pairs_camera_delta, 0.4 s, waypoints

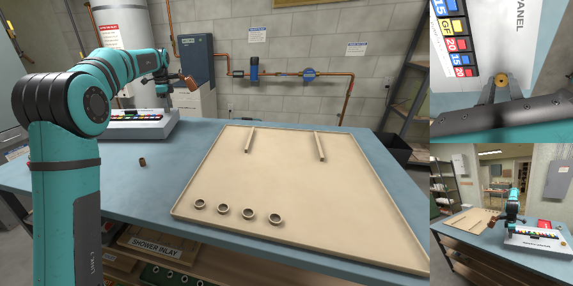R -230 -164 940, 6 87 49, -8 -48 87, 27. Base. Camera 1268, -6 -87 -49

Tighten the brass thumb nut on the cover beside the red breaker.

position x=+0 y=+1 z=+0 rotation rx=+3.3 ry=+49.6 rz=+27.7 grip=-27 | base forward=+0 left=+0 turn_left=+0.0
